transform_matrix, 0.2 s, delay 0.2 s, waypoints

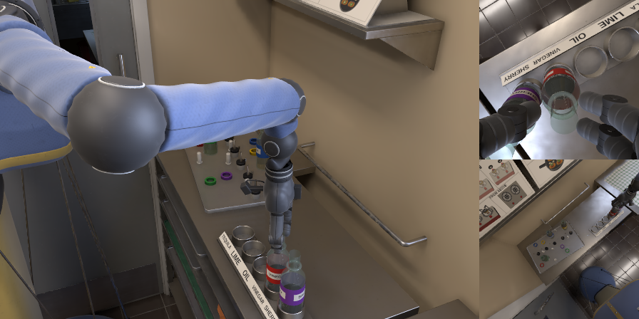R 589 -536 195, 4 2 -100, 50 86 4, 37, tips 0 -30 176, 15 29 178, -15 30 178. Base. Camera 197 -1327 919, 30 81 -50, 94 -35 0
matrix: -0.864 0.501 0.044 0.589 0.502 0.864 0.017 -0.536 -0.029 0.036 -0.999 0.195; gripper: 0.037; thumb: 0.000 -0.030 0.176; index: 0.015 0.029 0.178; middle: -0.015 0.030 0.178
base: 0.000 0.000 0.000

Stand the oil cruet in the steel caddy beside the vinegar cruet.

matrix: -0.864 0.501 0.043 0.606 0.502 0.864 0.016 -0.489 -0.029 0.036 -0.999 0.235; gripper: 0.038; thumb: 0.000 -0.029 0.176; index: 0.015 0.030 0.178; middle: -0.015 0.029 0.178
